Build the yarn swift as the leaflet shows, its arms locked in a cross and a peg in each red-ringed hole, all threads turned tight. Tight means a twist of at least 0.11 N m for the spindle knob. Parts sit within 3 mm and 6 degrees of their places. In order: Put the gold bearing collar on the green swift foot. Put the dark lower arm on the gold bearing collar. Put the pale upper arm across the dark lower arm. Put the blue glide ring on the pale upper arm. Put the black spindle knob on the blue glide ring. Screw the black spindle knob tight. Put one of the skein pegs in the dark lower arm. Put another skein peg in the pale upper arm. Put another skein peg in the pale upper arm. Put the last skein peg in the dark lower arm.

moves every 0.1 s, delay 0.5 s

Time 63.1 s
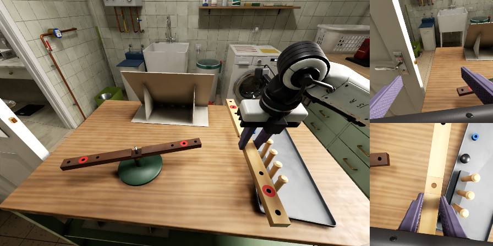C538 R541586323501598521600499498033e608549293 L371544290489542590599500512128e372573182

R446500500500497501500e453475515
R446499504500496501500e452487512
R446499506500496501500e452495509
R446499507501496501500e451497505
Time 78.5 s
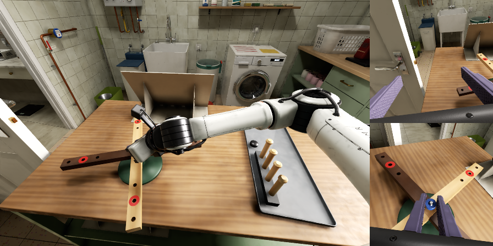C538 R450597335440565546560500580023e564547315 L371544290489542590599500512128e372573183

hold
hold
hold
R500504500
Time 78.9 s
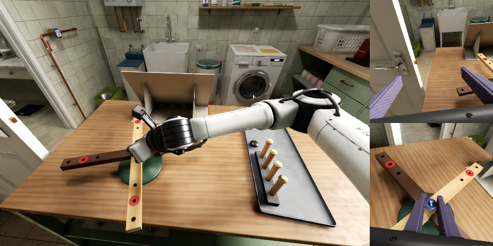C538 R450597335439565546560500580023e565547315 L371544290489542590599500512128e372573183

R500508500
R500506500
hold
hold
R500501500500500500511
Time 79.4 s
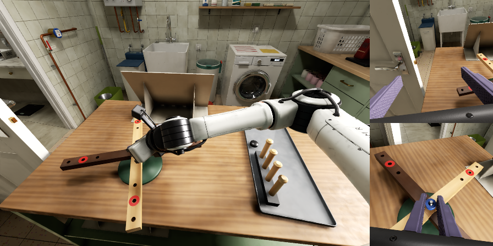C538 R450598335440566545560500580023e565547315 L371544290489542590599500512128e372573182

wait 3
R500500500
hold
R502493498e502491501
R506483496
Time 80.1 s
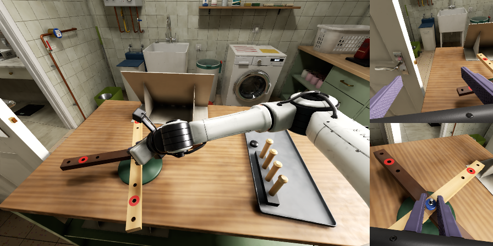C538 R450600335440565546560500580023e564548315 L371544290489542590599500512128e372573183

R511478495
R517479496499499499500
R526487501497498496512
R539498507495496493500
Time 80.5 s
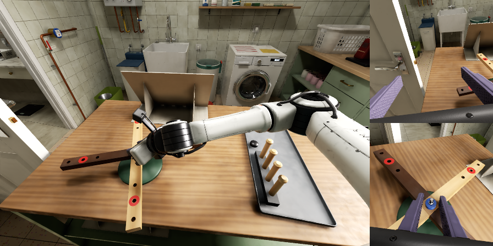C538 R450600335440566545560500580034e565548315 L371544290489542590599500512128e372573182

R548506510494494491500e541486486
R552508512494494490500e541488484
R552508512494494490500e536491483
R552508512494494490500e531494483
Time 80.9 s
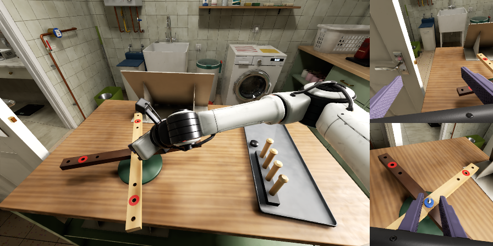C538 R455591333440566545560500580034e569542315 L371543290489542590599500512128e372573183

R552508512494494490500e528495483
R553508512494494490500e523496484
R553508512495495490500
R553507512495494489500
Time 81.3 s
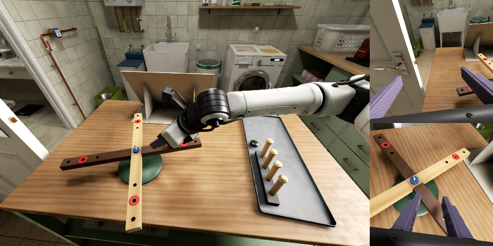C538 R474593337446576535553499585046e586537309 L371544290489542590599500512128e372573182

R553507512495494489500
R553507513496494489500
R553508513496494489500
R553507513496495490500
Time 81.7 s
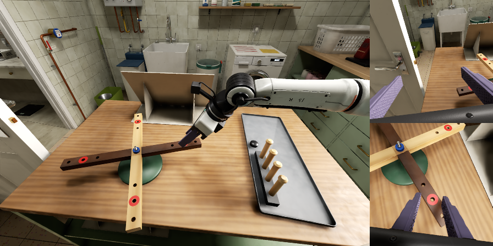C538 R498596342454586523546500589046e599534301 L372544290489542590599500512128e372573183

R554507513497495489500e506497494
R554507513497494488500e503496497
R554506513497494488500e500497500
R554506513497494488500
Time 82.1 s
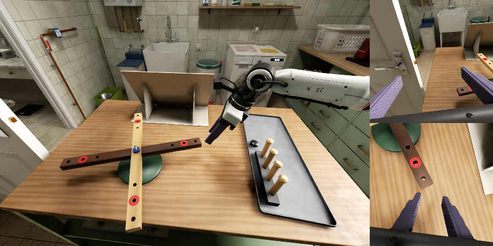C538 R521599347467593514537500593046e606535296 L371543290489542590599500512128e372573183

R552506513498494489500
R548508512498495489500
R536513509498497491500
R518520505499498496500
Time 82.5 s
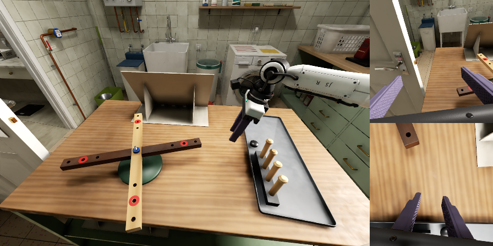C538 R545602353481598506529500596046e609535293 L371544290489542590599500512128e372574183

R506520502
hold
hold
hold
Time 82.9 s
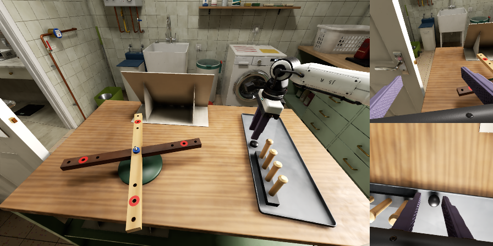C538 R568605358496600501520500598046e609535293 L371544290489542590599500512128e372574183

R500500500
R499505500
R498514499
R498519499
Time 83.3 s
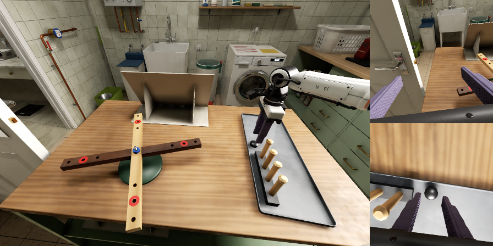C538 R573612359500600500519501598046e608537294 L371544290489542590599500512128e372574182

R499520500
R500518501
R500514500
R499508500
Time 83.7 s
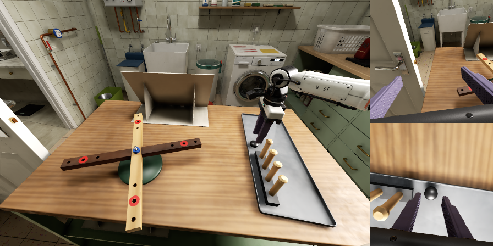C538 R573613359500600500519500598046e608537294 L371544290489542590599500512128e372574183

hold
R500501500
R500500500500500500460
R500500500500500500460
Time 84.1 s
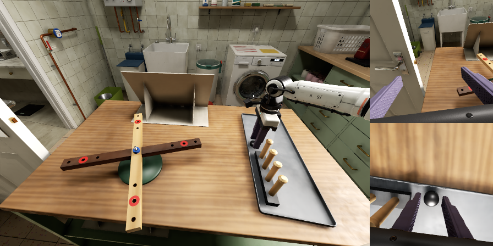C538 R572621359500600500519500598046e607540295 L371544290489542590599500512128e372574182

R500500500500500500460
hold
R500500500500500500490
R500500500500500500490
R500500500500500500490
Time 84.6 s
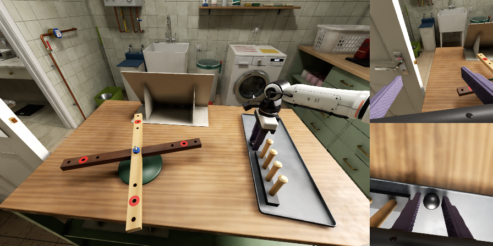C538 R572624359500600500519500598046e607540295 L371544290489542590599500512128e372574182

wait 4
R500488500
R498476500
R490473498500496500500e499489500
R481475496500491500500
R471472495500487499500
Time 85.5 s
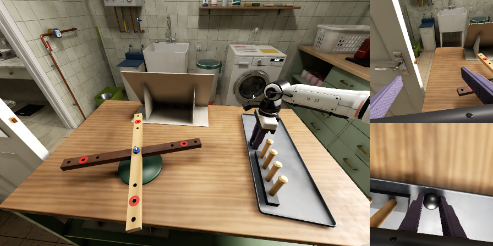C538 R572624359500600500519500598033e607540295 L371544290489542590599500512128e372574182

R463469494500484500500
R460468493499483500500
R459468493499483500500
R460469493500482500500
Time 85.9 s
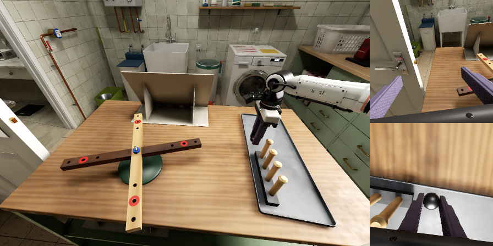C538 R569614359500600500514500599033e608538294 L371544290489542590599500512128e372574183

R461472493500482500500e480485512
R459478493499483500500
R457483493499484500500
R454490492500484500500
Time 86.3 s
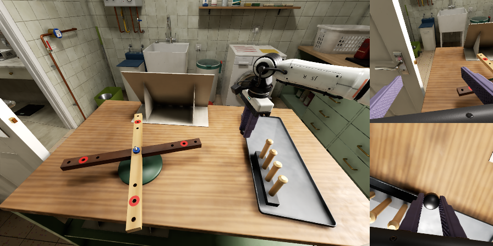C538 R553601356500600500490500600033e603533298 L371544290489542590599500512128e372574182

R450495492500483501500
R448498492500483501500
R449500492500483500500
R449501491500483500500
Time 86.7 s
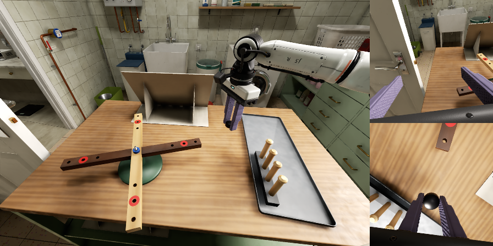C538 R535589353500600500464500593033e594527304 L371544290489542590599500512128e372574183

R449500491500483501500e460497508
R449500492501483501500e460496505
R450500492501484501500
R451500491500484500500
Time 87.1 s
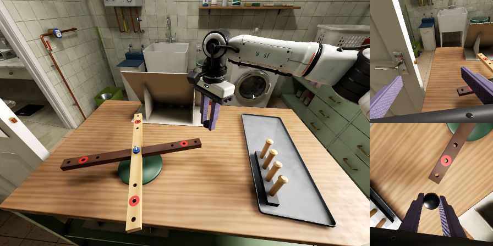C538 R513587349500600500441501581033e579525311 L371544290489542590599500512128e372574182

R451500492500483500500
R450500492501482500500
R450500492501482501500
R452500492501483501500
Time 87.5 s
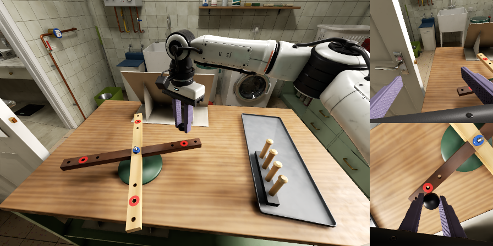C538 R490587346500600500422500563033e561524315 L371544290489542590599500512128e372574182

R458502493501485501500
R472511496501490501500
R487518498
R496513500
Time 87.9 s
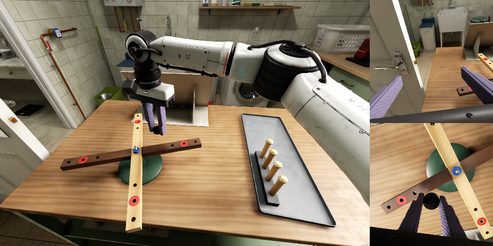C538 R468587342501600499408501540033e540525314 L371544290489542590599500512128e372573182

R499504500500500500500
R500500500
hold
hold
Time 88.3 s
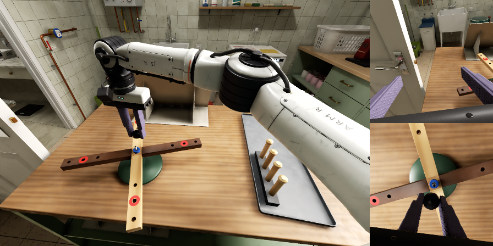C538 R453591339500600500403500522033e522527309 L372544290489542590599500512128e372573183

hold
hold
R500500501
hold
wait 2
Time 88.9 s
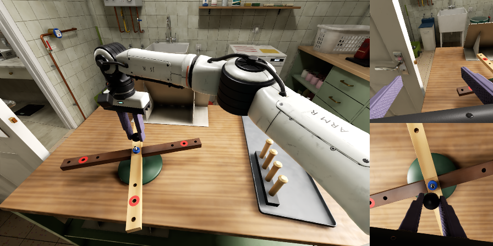C538 R452593339500600500403500522033e521529309 L371544290489542590599500512128e372574182

R498502490
R497503481
R497505484
R498507492
R499508498
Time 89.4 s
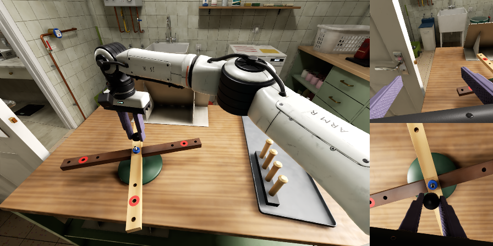C538 R452593339500600500403500522033e521529308 L371544290489542590599500512128e372574182

R500506500
hold
hold
R500500500
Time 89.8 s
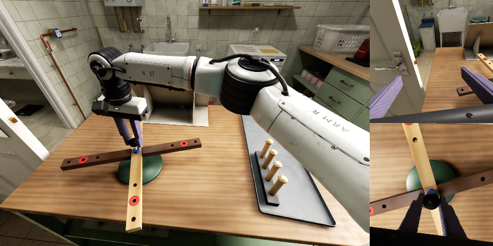C538 R451594334500600501403500522033e522529309 L371544290489542590599500512128e372574183

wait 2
R500502500
R500504500
R500504500
R500503500500502500500
R500501500500513500500
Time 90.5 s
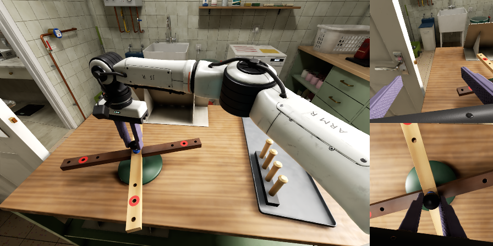C538 R451597333500600500403500522033e522530309 L371544290489542590599500512128e372574182

R500501500500526500500
R500501500500538500500
R500501500500547500500
R500501501500552500500
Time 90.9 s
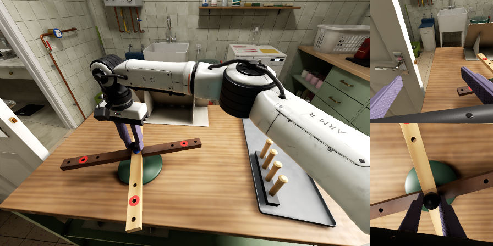C538 R451598333500600500403500523033e522531309 L371544290489542590599500512128e372574182

R500501501500552500500
R500501501501552500500
R500501501501552500500
R500501501501552501500e501494500
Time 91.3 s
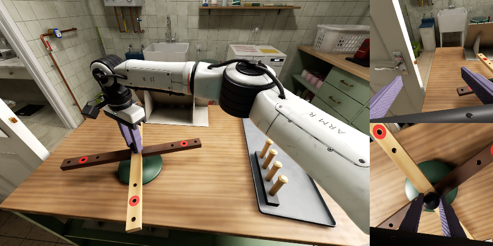C538 R451598333500600500422500563033e522531309 L371544290489542590599500512128e372574183

R501501501501552501500
R501501501501552500500
R501501500501552500500
R501501500501552500500
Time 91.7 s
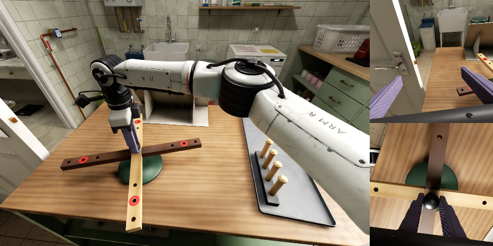C538 R451598334500600499491501600033e522530309 L371544290489542590599500512128e372574183

R501501500501552499500
R501501500501552499500
R501501500501552500500
R501501500501552500500
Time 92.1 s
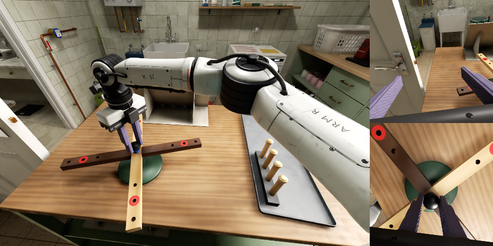C538 R451598334500600499565501576033e522528309 L371544290489542590599500512128e372573183

R501501500500552499500
R501501500500552500500
R501501500500552500500
R501501500500552500500
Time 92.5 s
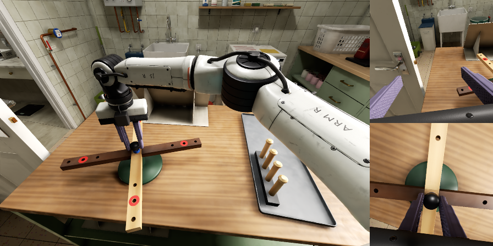C538 R451598334499600500600501507033e522527309 L371544290489542590599500512128e372573183

R501501500501550500500
R500501500500543500500
R500501500500533500500
R500501500501518500500
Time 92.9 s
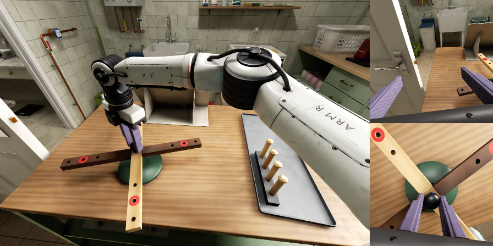C538 R451598334500600500575500434033e522525309 L371544290489542590599500512128e372573183

hold
hold
R500501500500500500510
hold
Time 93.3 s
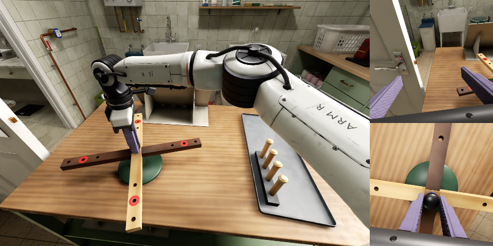C538 R451598334500600500516500401033e522524308 L371544290489542590599500512128e372573183

hold
hold
R500500500500497500500
R500500500500486500500
R500500501500474500500
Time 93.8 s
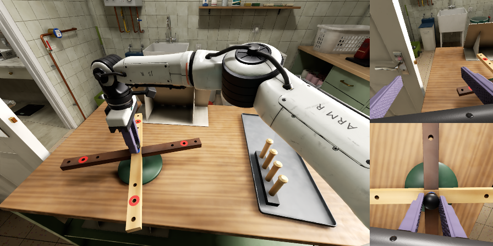C538 R451598334500600499505499400033e522524308 L371544290489542590599500512128e372573183

R500499501500461500500
R500499500500451500500
R500500500500448500500
R499501500500447500500
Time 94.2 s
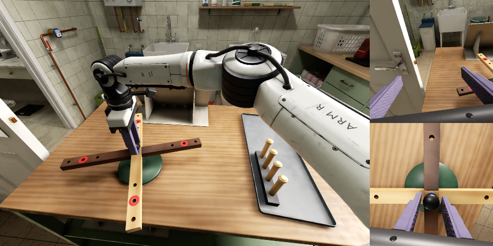C538 R451598333500600500510500400043e522524308 L371544290489542590599500512128e372573183

R499501500500447499500
R499500500500447499500
R500499500500447500500
R500500500500447500500
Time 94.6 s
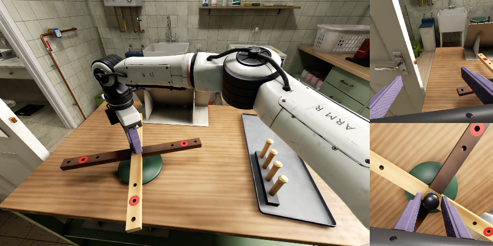C538 R451598334500600500566500425043e522525308 L371544290489542590599500512128e372573183

R500500500500447500500
R499500500499447500500
R500500500499447499500
R500500500500447499500
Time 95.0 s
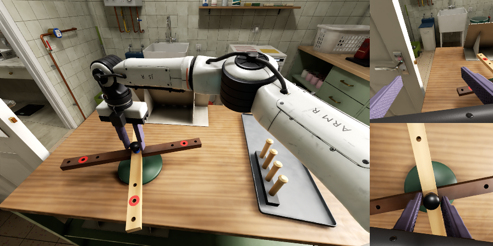C538 R451598334500600500600500497043e522527309 L371544290489542590599500512128e372573183

R500500500500447500500
R500500500500446500500
R500500500500446500500
R500500499499447500500
